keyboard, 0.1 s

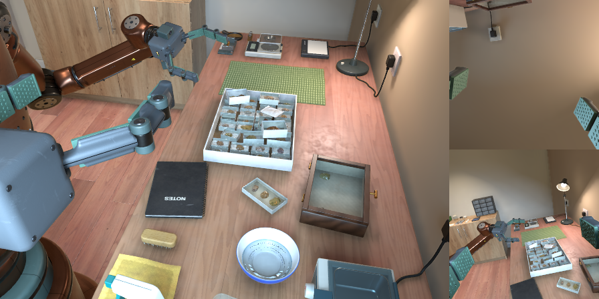R -125 192 329, 24 7 97, 97 -9 -24, 138. L -28 449 928, 84 7 -53, 52 -37 77, 138. Camera 1379, 1 64 77, 100 -1 0

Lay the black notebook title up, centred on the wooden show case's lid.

R> d1 r6
